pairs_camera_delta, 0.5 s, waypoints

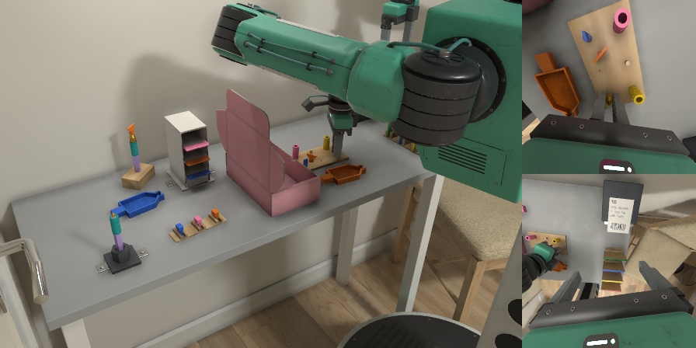R 370 -351 1314, 0 85 53, 68 -39 62, 110. L 207 -64 1307, 0 85 53, -4 -53 84, 14. Base. Camera 667, 0 -85 -53

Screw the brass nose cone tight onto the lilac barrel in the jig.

R: position x=+0 y=+0 z=+0 rotation rx=+0.1 ry=+0.0 rz=+0.0 | L: position x=-88 y=-79 z=-138 rotation rx=+0.2 ry=-14.8 rz=-9.8 grip=-14 | base forward=+0 left=+0 turn_left=+0.0
